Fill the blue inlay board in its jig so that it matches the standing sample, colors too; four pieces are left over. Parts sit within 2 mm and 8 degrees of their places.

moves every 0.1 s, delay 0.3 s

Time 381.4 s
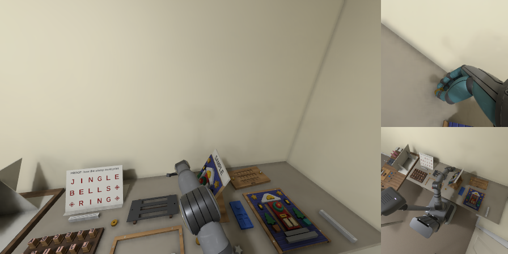C523 R489652403500600500509500600003t513531604i520547605m505547605e506576305

R501483500
R501470497
R501462489500498500500t501513496
R501459477500496500500t501512496i499493497m499493497
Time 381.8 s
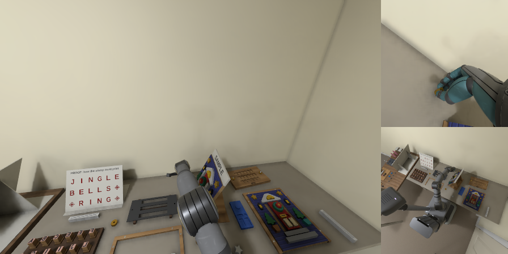C523 R490650403500600500509500600003t513531604i520547605m506547605e505576304

R502456460499492500500
R503451444499488500500t501511496
R504447429498485500500i498494498m500494497
R505445419498483500500
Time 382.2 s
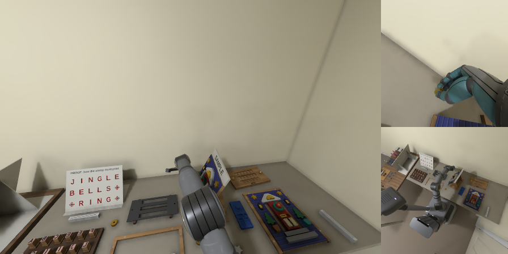C523 R490637396500600500505500600003t513530604i520546605m505547605e509567296

R508444414497483501500
R510445413497482501500t500510497
R515449414497483500500e583503444
R519458415497483500500e580515449
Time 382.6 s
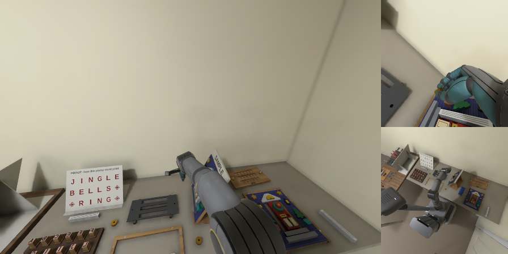C523 R491618370499600500486500599003t513530604i520547605m505547605e528554274

R527474417497485499500e575526452
R535488422496490500500t500509497i499495498m500495497
R547497430496502499500m500495498e558544451
R559499441496516500500e550550454
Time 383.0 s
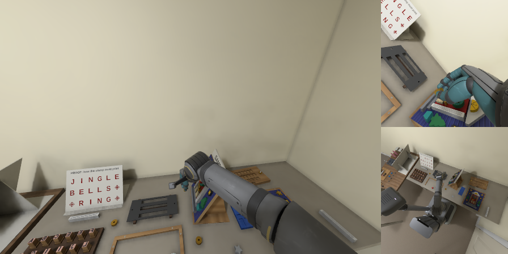C523 R496604344499600498468502595004t513530604i520546605m505547605e550555260

R572500457496529500500e542551461
R580500474497537500500t500508497e534548472
R585500491497541500500i499496498e523538482
R587500504497542500500e516528491
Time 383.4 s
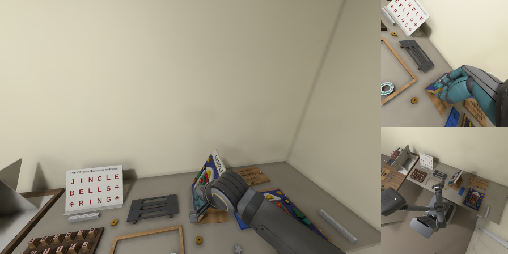C523 R515602319497600495478504597004t513530604i520546605m506547605e575574239

R587499515497542500500t501509497e509515497
R586500522498541500500t501511496i499494498m499493496e503503501
R584499528499540500500t501513496i499493498m499492496e498492506
R583503531499539499500t501514496e493483509
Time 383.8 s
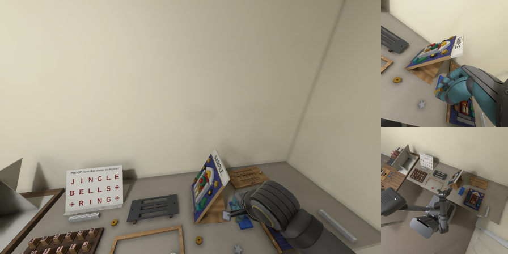C523 R545602318493600494525508596004t513530604i520546605m506547605e582586234

R582513534499539499500e489476513
R582526536499538499500t501512496m500493497e486470519
R581538538500538499500t501509497i498495498m500494497e489470528
R576543536501535499500t500507497i498496498m500495497e494475536
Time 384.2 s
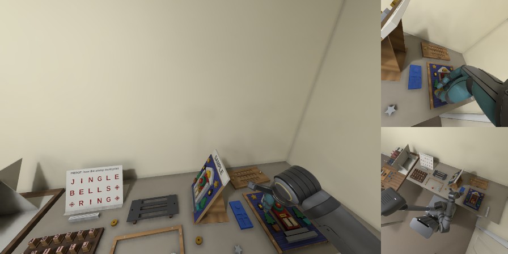C523 R573603328489599496565510575003t513531604i520546605m505547605e581581237

R561538529501528499500t500505499i499497499m500496498e499484535
R546531521501521499500t500505499i499497499e502492529
R535525517501516498500t500507498m500495498e504497525
R531526515501514498500m500496498
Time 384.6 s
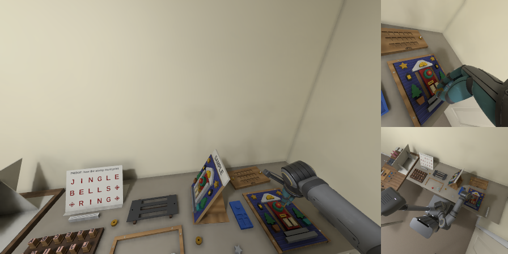C523 R596616339487599499588512546004t513530604i520546605m505547605e579574245

R529531515501513499500t500506498
R526535514501512499500t500505498m500497498
R520535511501510499500t500504499i499497499
R513533507t500505498m500496498
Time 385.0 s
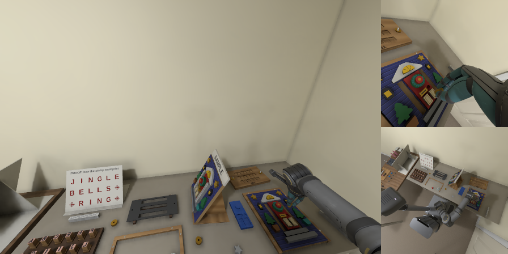C523 R609627345488599502596512526004t513530604i520546605m505547605e581573257

R507529503t500508498i499496499m500495498
R503525502t500509497i499495498e507509504
R501518501500501500500t501510497
R500512501t500509497
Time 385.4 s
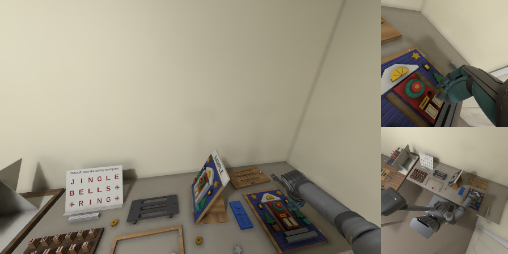C523 R615639348488599504598511518004t513529604i520546605m505547605e584576263

Ri499496498
hold
hold
R500500500t501509497i499495498m500494497
